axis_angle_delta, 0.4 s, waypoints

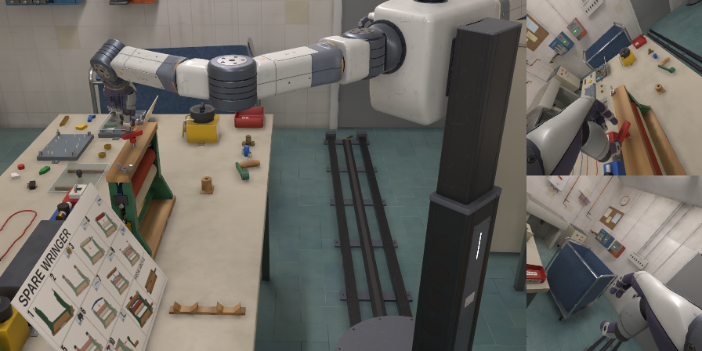R 573 -441 334, 50 -4 -87, 86 -8 50, 52, tips 15 13 124, 24 80 125, 7 80 125, -10 40 66, -22 39 59. L 504 584 314, -1 1 -100, -82 57 1, 15, tips 8 -26 123, 16 -68 126, 6 -43 75, -10 -40 66, -22 -39 60. Base. Camera -774 1296 882, 66 -60 -45, -68 -74 -2

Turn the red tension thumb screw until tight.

right position: 0.1 0.0 -0.1; rotation: -0.47 0.87 -0.13 0.1; thumb: 0.0 0.0 0.0; index: 0.0 0.1 0.0; middle: 0.0 0.0 0.0; ring: 0.0 0.0 0.0; little: 0.0 0.0 0.0
left position: 0.1 0.0 -0.1; rotation: -0.01 -0.01 1.00 41.1; gripper: 2.0; thumb: 0.7 0.4 0.1; index: -0.2 -0.3 0.0; middle: 0.0 0.0 0.0; little: 0.1 0.0 0.0
base: 0.0 0.0 0.0
